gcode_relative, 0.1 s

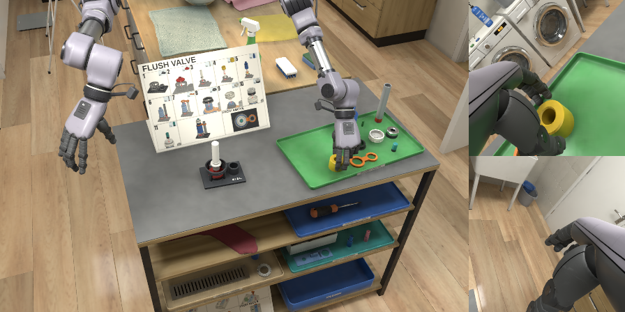R 704 -141 1159, 0 0 -100, 87 -50 0, 96, tips 15 -12 123, 26 105 124, 5 106 125, -16 106 122, -40 102 103. L 425 525 892, 0 0 -100, -100 -7 0, 58, tips 15 -12 124, 24 -85 126, 5 -84 125, -11 -40 66, -27 -38 59. Base. Camera 1513 218 1916, -73 -2 -68, -3 100 0

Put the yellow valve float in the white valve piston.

T2 G91 G1 X-0.2 Y0.3 Z-0.6 A0.0 B0.0 C0.0 S53.5
T2 M100 (ring) 0.3 -0.1 1.8
T2 M100 (little) 0.2 0.0 1.6
